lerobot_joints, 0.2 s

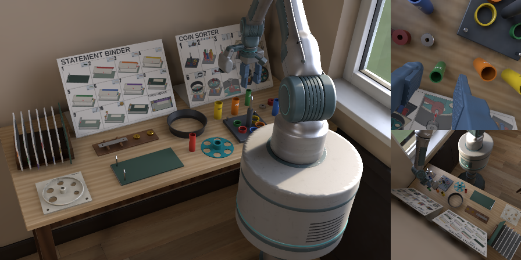R joints 13 49 96 0 35 -21, 596 -133 118, 0 0 -100, -13 99 1, 45. Torso joints 248. Base. Camera -825 689 1076, 74 -32 -59, -37 -93 3
{"j1.pos": 13.3, "j2.pos": 48.7, "j3.pos": 96.2, "j4.pos": 0.4, "j5.pos": 35.2, "j6.pos": -20.9, "grip.pos": 50, "t1.pos": 248.3, "forward.pos": 0.0, "left.pos": 0.0, "turn_left.pos": 0.0}

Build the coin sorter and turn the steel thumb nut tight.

{"j1.pos": 14.0, "j2.pos": 51.3, "j3.pos": 93.1, "j4.pos": -0.1, "j5.pos": 35.2, "j6.pos": -21.8, "grip.pos": 50, "t1.pos": 248.3, "forward.pos": 0.1, "left.pos": -0.1, "turn_left.pos": 0.0}
